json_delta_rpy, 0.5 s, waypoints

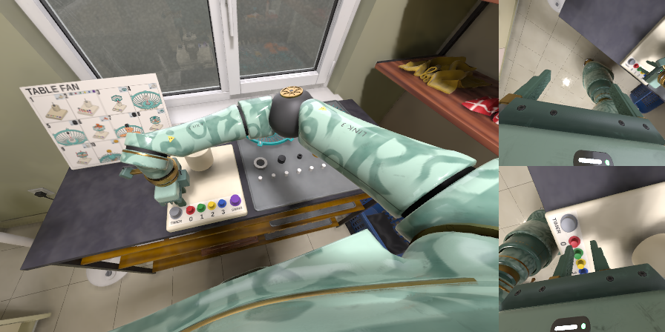R 408 102 99, 1 1 -100, 100 -9 1, 32. L 305 418 386, 0 -1 -100, 28 -96 0, 110. Base. Head -18 55. Camera 145 -22 557, 55 -18 -82, -32 -95 0

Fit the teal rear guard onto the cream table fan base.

{"right": {"position": {"x": 68.6, "y": -176.1, "z": 12.5}, "rotation": {"roll": -0.2, "pitch": 0.0, "yaw": 2.2}}, "left": {"position": {"x": 0.1, "y": -0.2, "z": -0.2}}, "base": {"forward": 0.0, "left": -0.1, "turn_left": 0.0}}
